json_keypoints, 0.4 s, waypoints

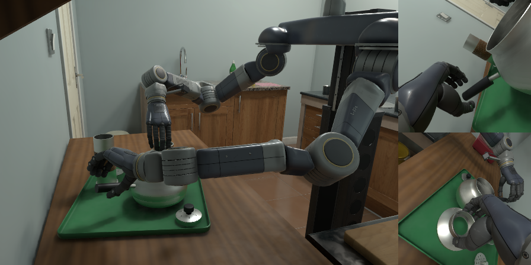R 513 -181 105, 0 0 -100, 18 98 0, 58, tips 15 9 125, 21 82 125, 3 82 125, -12 76 122, -28 77 109. L 721 19 102, 54 -40 -75, -15 82 -55, 44, tips 15 -17 124, 21 -76 125, 4 -77 125, -12 -77 122, -28 -79 110. Base. Camera 792 684 422, -41 -87 -29, -91 42 2
{"right": {"points": [513.6, -181.0, 225.5, 506.2, -219.3, 105.4, 520.7, -142.4, 105.5], "thumb": [15.3, 9.0, 124.6], "index": [21.1, 82.3, 125.4], "middle": [3.5, 82.3, 125.2], "ring": [-12.3, 75.8, 121.7], "little": [-27.7, 77.4, 109.3]}, "left": {"points": [657.2, 66.9, 191.1, 716.7, 45.6, 84.1, 726.3, -7.2, 119.2], "thumb": [14.6, -17.2, 124.4], "index": [21.0, -76.2, 125.2], "middle": [4.1, -76.5, 124.9], "ring": [-12.4, -77.3, 121.7], "little": [-27.5, -79.2, 109.6]}, "base": [0.0, 0.0, 0.000]}

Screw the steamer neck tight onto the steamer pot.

{"right": {"points": [537.2, -124.6, 299.2, 537.6, -156.2, 179.2, 536.3, -92.6, 179.3], "thumb": [17.3, 43.9, 117.3], "index": [20.4, 60.1, 121.5], "middle": [4.0, 69.4, 122.4], "ring": [-12.3, 76.1, 121.6], "little": [-27.6, 77.2, 109.3]}, "left": {"points": [663.8, 62.5, 182.3, 723.1, 41.4, 75.2, 732.8, -11.6, 110.3], "thumb": [14.6, -16.9, 124.5], "index": [21.0, -76.4, 125.2], "middle": [4.1, -75.6, 124.1], "ring": [-12.5, -77.4, 121.6], "little": [-27.5, -79.0, 109.6]}, "base": [-0.1, 0.0, 0.000]}
